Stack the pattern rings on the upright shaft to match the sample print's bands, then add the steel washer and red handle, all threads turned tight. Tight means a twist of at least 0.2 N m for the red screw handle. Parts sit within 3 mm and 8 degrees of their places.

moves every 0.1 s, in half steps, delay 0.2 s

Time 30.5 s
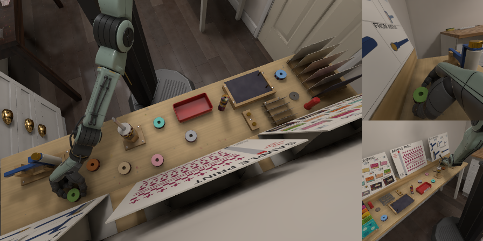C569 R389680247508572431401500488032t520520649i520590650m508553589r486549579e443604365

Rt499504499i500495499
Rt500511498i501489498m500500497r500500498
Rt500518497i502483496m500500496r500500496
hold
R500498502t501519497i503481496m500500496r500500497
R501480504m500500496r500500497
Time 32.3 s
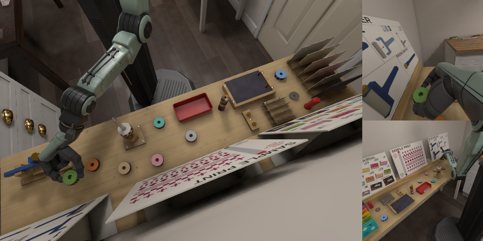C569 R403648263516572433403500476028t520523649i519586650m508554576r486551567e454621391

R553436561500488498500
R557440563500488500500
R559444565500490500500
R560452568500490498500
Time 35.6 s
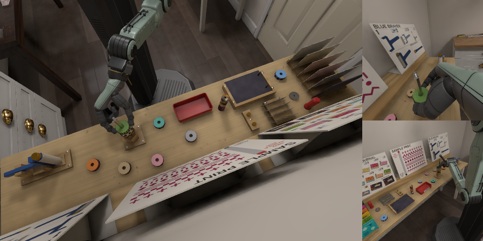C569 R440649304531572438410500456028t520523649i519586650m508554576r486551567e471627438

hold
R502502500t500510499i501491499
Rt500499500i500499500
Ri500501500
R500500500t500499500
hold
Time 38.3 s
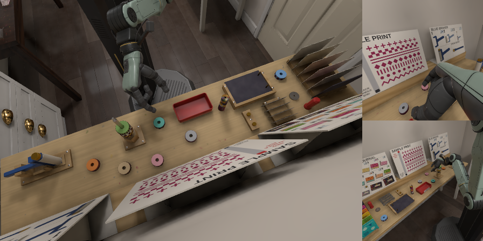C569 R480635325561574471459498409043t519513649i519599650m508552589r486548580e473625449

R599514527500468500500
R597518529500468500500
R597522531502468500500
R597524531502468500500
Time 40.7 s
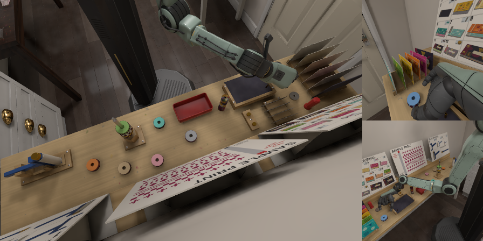C569 R602668370534576555585500447043t519513649i519599650m508552589r486548580e488624408

R511516509498494500500
R505508505
R503504504
R502504502500500500500
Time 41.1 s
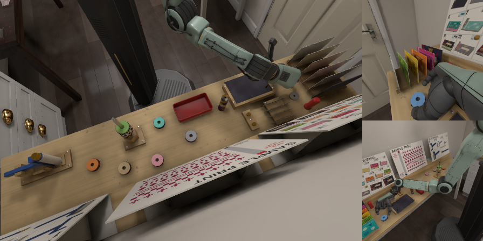C569 R607673373529576557589500454043t519513649i519599650m508552589r486548580e495621404

hold
R500500500
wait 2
R503512504t500503500i500498500
R503526510t500505500i500496500
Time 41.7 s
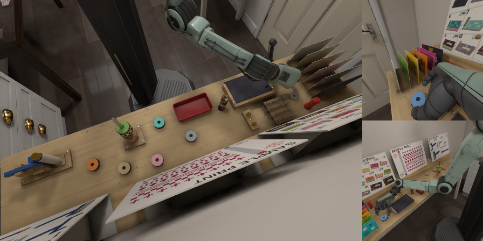C569 R607673373529576557589500454043t519513649i519599650m508552589r486548580e495621404

R505528509i500496500
R505526509t500504500i500495500
R503518506t500504500i500495500
R501510504500500500500t500504500i500495500
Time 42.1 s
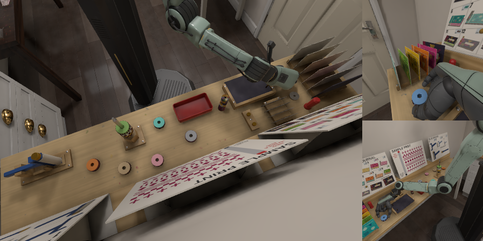C569 R608678375529576558589500455037t519518649i519596650m508552589r486548580e496621404

R500504502t500504500i500494500
Rt500504500i500494500
Ri500494500
Rt499500500i500498500
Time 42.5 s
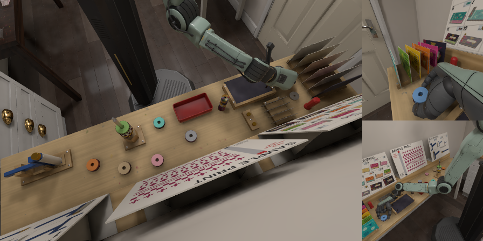C569 R608680376529576558589500455031t520521649i519590650m508552589r486548580e496621404

Rt500507499i501492499m500501499r500500499
Rt500514497i501486497m500500497r500500496
Rt500519496i502481496m500500496
Rm500500496r500500496
R500498500t501519497i503481496m500500496r500500497
R496480499500502500500m500500496r500500497
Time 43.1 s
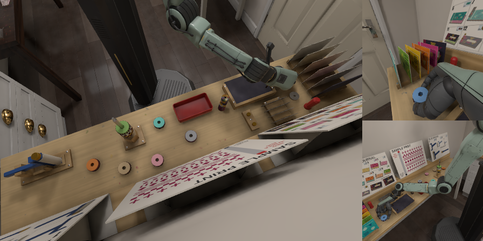C569 R608680376529576558589500455027t520523648i520587650m508552586r487548577e496621404

R489458495500506500500m500500496r500501497
R470442488500512500500i502481496m501500496r500501497
R453434482500518500500
R438438478502524500500m500500497r500501497
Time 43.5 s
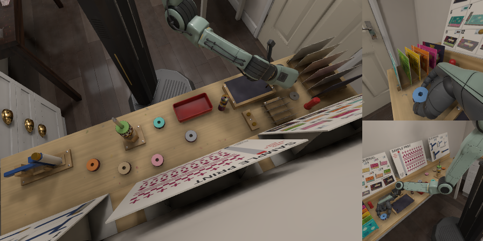C569 R607676375531576557588500453027t520523649i520587650m508552581r487548573e494622405

R425444472502530500500
R417450469500534500500m500501498r500501497
R415454467500536500500
R413458468502536500500m500502499r500502499
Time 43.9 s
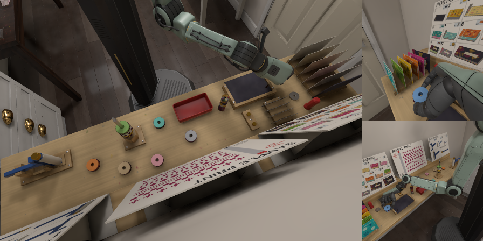C569 R594662370541576550577500437027t520523649i519587650m508552577r486550569e481626414

R411462468502534500500
R411464466500534500500
R411466466500536502500
R411468466500536502500
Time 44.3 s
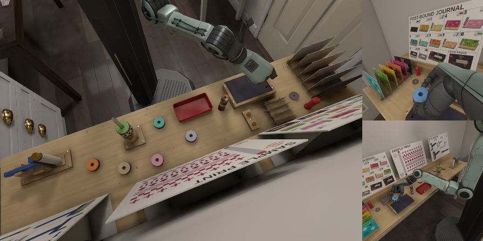C569 R572651361555576535554500416028t520523649i519587650m508554576r486552568e465627429

R408470464500534500500
R408474464500536500500
R411476466500536502500
R411478466500536502500
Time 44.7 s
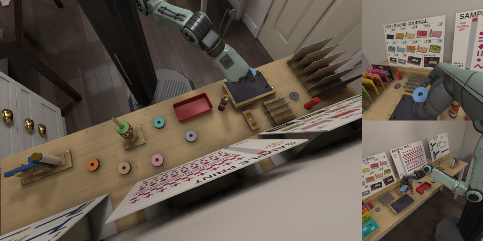C569 R555644353562576521532500405028t520523649i519587650m508554576r486552568e460627437

R413478466500536500500
R414478465500536500500
R414480465500536502500
R414482465500536502500
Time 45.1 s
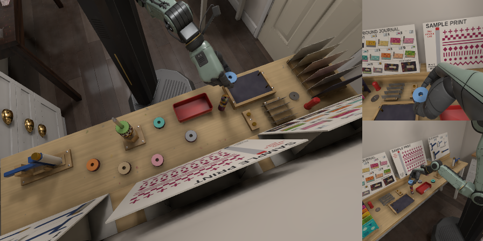C569 R532638344565576501502500400028t520523649i519587650m508554576r486552568e458624449

R415482467500538502500
R417480467500538502500
R417480467500536502500
R416480465500536502500
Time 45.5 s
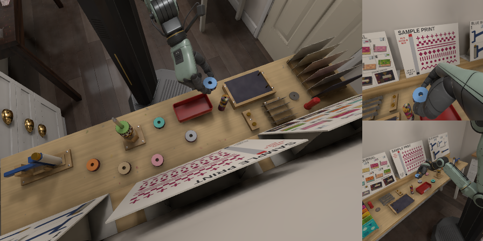C569 R516634337564576486477501403028t520523649i519587650m508554576r486552568e460624453

R416480465500538502500
R416480465500538502500
R416480465498536502500
R416478463500536502500
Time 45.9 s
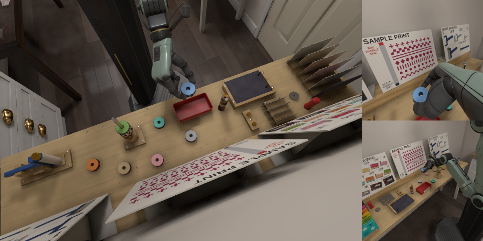C569 R497629329557576469451501413028t520523649i519587650m508554576r486552568e463624452

R414478463500538502500
R412480462500538502500
R412480460500536502500
R410482460500534502500
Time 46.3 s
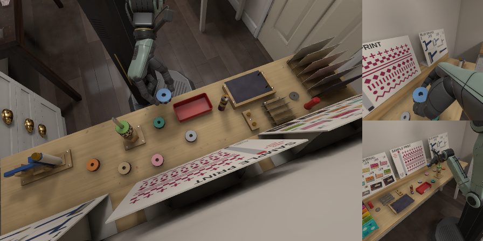C569 R477624321546576454429501430028t520523649i519587650m508554576r486552568e467625446

R410486460500530502500
R412494460500526502500
R418500463500520502500
R437504470500512502500
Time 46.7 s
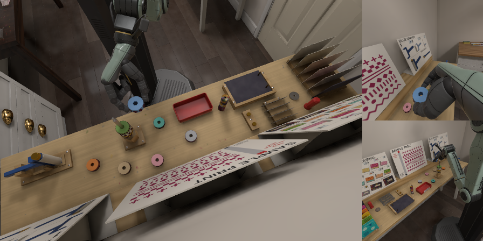C569 R457620312533576444414501449028t520523649i519587650m508554576r486552568e468627433

R459506481500506502500
R476504489500504502500
R487502494
R494502497
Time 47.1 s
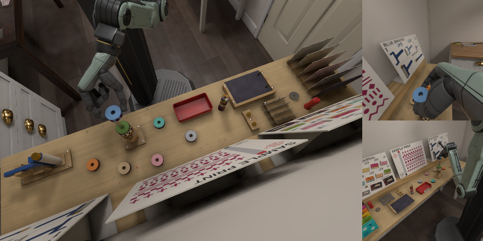C569 R442621305527576442409501458028t520523649i519587650m508554576r486552568e467627424

R496502499
hold
hold
R502506500
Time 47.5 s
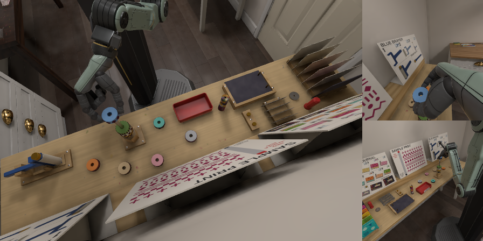C569 R440621305527577441409500459028t520523649i519587650m508554576r486552568e467627424

R502512498
R502518498
R500522500
R500526502
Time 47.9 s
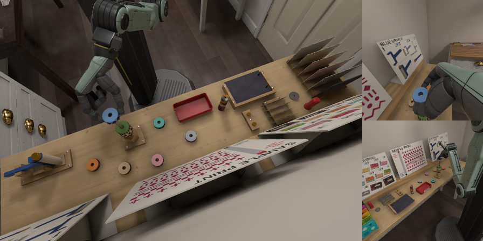C569 R440623305526577441409500459028t520523649i519587650m508554576r486552568e467627425

R500526502
R500528500
R500534500
R500548500
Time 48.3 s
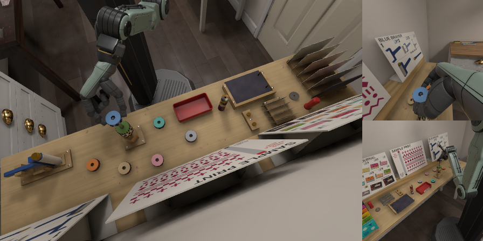C569 R440629305527577441409500459028t520523649i519587650m508554576r486552568e468627428

R500556500
R500550502
R500538502
R500524500
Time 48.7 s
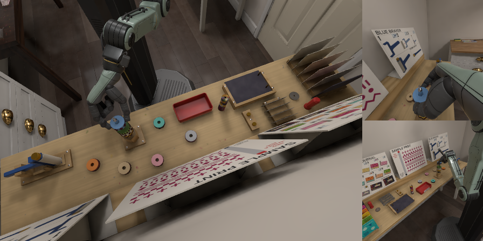C569 R440640304527577442409500459028t520523649i519587650m508554576r486552568e469627433

R500514500
hold
hold
R500500500
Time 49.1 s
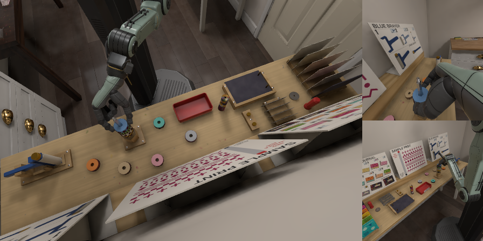C569 R440645305527577441409500459028t520523649i519587650m508554576r486552568e470627434

R500500500500498500500
hold
hold
R500502502t500514497i502486497
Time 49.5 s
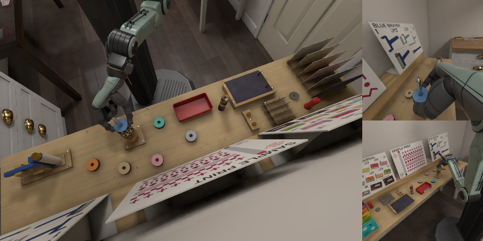C569 R440645305527577442409500458028t520523649i519587650m508554576r486552568e470627434

Rt500505499i501495499
R500500500t500499500i500501500
hold
Rt500499500
Rt500499500i500501500
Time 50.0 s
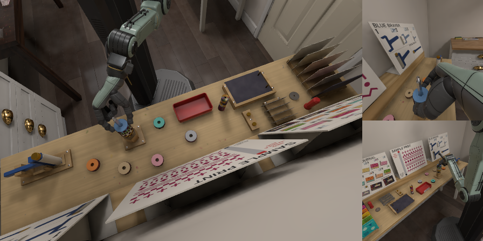C569 R440645305527577442409500458031t520522649i519589650m508554576r486552568e470627435

Rt500497500i500503500
Rt500494500i500507500m500499504r500498503
Rt500492500i500509500m500498508r500497507
Rm500498509r500497508
Rt500497500m500499508r500498507
R497496506500502498500i500501500m500500506r500499505
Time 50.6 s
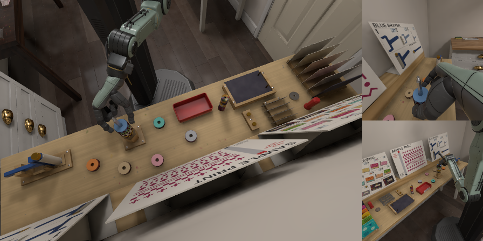C569 R440645305527577442409500458041t520515649i519597650m508553582r487549572e470627434

R489492524498504498500
R473490538496506501500r500500502
R450494547496510501500
R434506537496512499500
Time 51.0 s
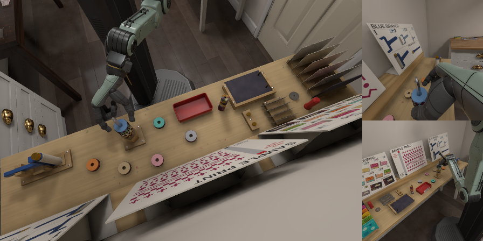C569 R438644308526576440408500460043t520513649i519599650m508552589r487548579e471627438

R426522506496512499500
R424538476496512499500
R433544451496514499500
R443546437496514501500
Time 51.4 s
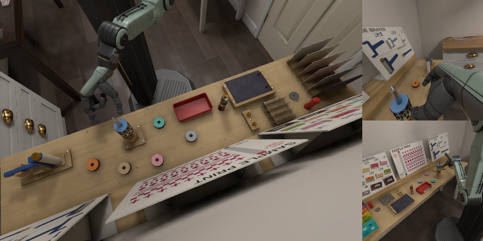C569 R426645313523574436406500467043t520513649i519599650m508552589r487548579e474626439

R450544430496512501500
R458544427494512501500
R461546425494514501500
R466550426496514499500
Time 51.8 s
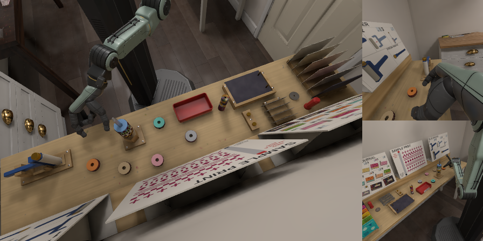C569 R412655300518571432403500475043t520513649i519599650m508552589r487548579e468627427

R475552433496512499500
R483548448496510501500
R491536467
R500524482500504500500
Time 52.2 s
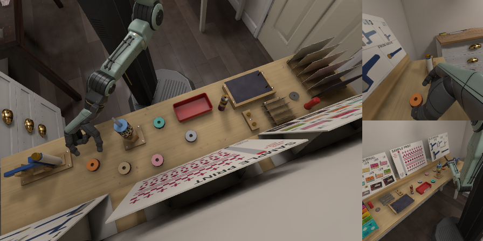C569 R404667285512568428401501484043t520513649i519599650m508552589r487548579e462626412

R501514490500504500500
R499508494
hold
R502502500
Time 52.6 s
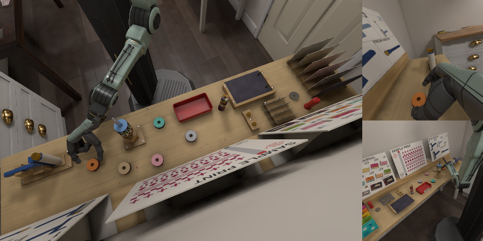C569 R402673279509568427401500488043t520513649i519599650m508552589r487548579e460625406

hold
R500500500
hold
hold
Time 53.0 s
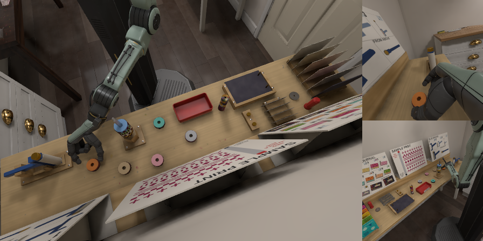C569 R402673279509568427401500488043t520513649i519599650m508552589r487548579e460625406

R501512494t500501500i500499500
R501524490t500505500i500496500
R502528488i500495500
R503526490t500505500i500495500
R501518492t499504500i500495500
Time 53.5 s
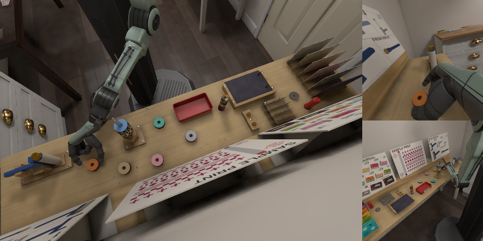C569 R402676278509568427401500488042t520514649i519598650m508552589r487548579e459625404

R499512496t499504500i500495500
Rt500504500i500494500
Rt500504500i500494500
Rt500504500i500494500
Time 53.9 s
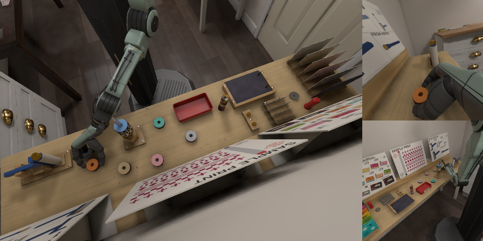C569 R402680276509568427401500488033t519520649i519592650m508552589r487548579e458624402

Rt500502499i500497499
Rt500509498i501490498m500500498r500501498
Rt501516497i502484496m500500496r500500496
Rt501518497i503483496
Rt501518497i503482496m500500496r500500497
R500496500m500500496r500500497
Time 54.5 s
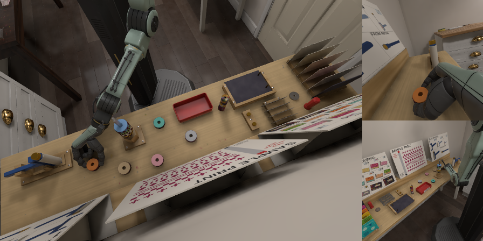C569 R402680276509568427401500488028t520522648i520587649m508552586r487549577e458624402

R502480500i502483497m500500496r500500497
R504458501m500500496r500501497
R509436507498498500500m500500496r500501497
R514420512498496500500
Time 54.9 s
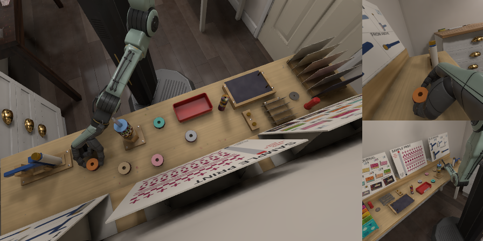C569 R403679276509568427401500488027t520522648i520586650m508552582r487548573e458624402

R523412517500496500500m500501497r500501497
R529410520500496500500
R534412524500496500500
R536414527500494500500m500501499r500501498
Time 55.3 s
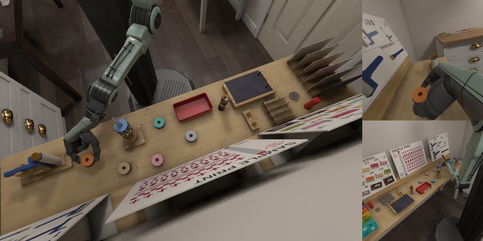C569 R406662279510567427401500486028t520523648i520586650m508553578r486550570e461626408

R540416529
R543416530500496500500
R545420534500494500500
R547424536
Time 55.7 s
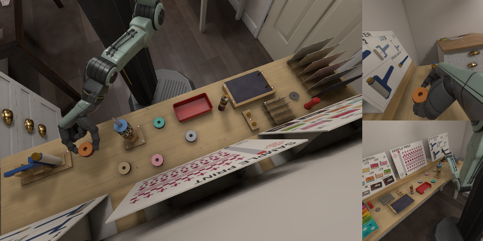C569 R414643285512568427401500484028t520523648i520586650m508554576r486551567e464627414

R554432541500496498500
R559442544500494498500
R561462546
R561482544500496500500
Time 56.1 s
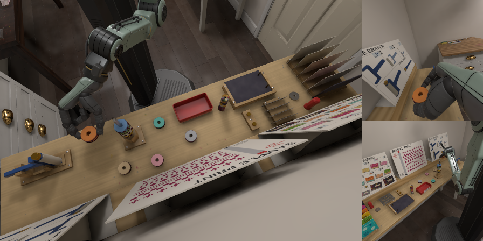C569 R425626293514567428402500481028t520523648i520586650m508554576r486551567e466627419

R547496534
R529504522
R516506512
R509504505
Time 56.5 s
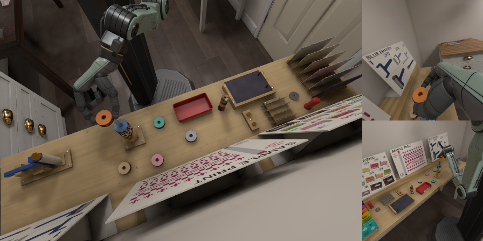C569 R438620303516567428402500479028t520523648i520586650m508554576r486551567e468627428

R504500501500498498500
R502500502
R500500502500498500500
hold
